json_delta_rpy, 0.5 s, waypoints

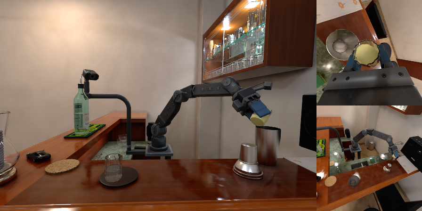R 580 324 175, 70 26 -66, 71 -30 64, 45. Camera 1086 -63 245, -100 5 -6, 5 100 1

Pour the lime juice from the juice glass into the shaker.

{"arm": {"position": {"x": -1.1, "y": 3.6, "z": 2.8}, "rotation": {"roll": -16.5, "pitch": -6.5, "yaw": 2.1}, "grip": 0.42}}
